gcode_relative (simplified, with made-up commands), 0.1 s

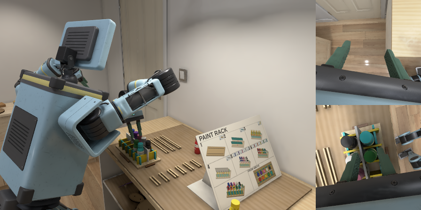R 350 -153 154, -11 -39 -91, -96 27 0, 37. L 414 396 339, 57 0 -82, -41 -86 -29, 70. Base. Camera -354 -932 651, 71 63 -30, 66 -75 -1

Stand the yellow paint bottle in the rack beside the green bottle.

T1 G91 G1 X-5.3 Y-14.0 Z7.5 A1.0 B0.6 C0.2 S45.5
